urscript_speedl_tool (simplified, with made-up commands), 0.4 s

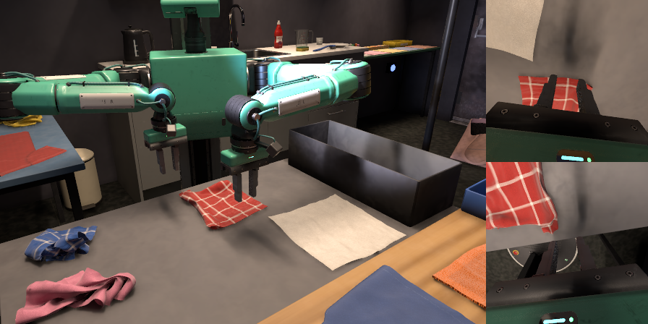R -224 430 962, 0 100 1, -83 1 -56, 30. L -1 429 792, 0 100 -1, -82 -1 -58, 33. Base. Camera 534, -1 40 92, 100 2 0

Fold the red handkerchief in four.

right: speedl(in_tool([0.000, -0.001, 0.000, 0.00, 0.00, 0.00]), a=5)
right: rq_move(186)
left: speedl(in_tool([-0.077, -0.112, 0.058, -0.02, -0.01, -0.16]), a=5)
left: rq_move(179)
set_base([0.000, 0.000, 0.000])
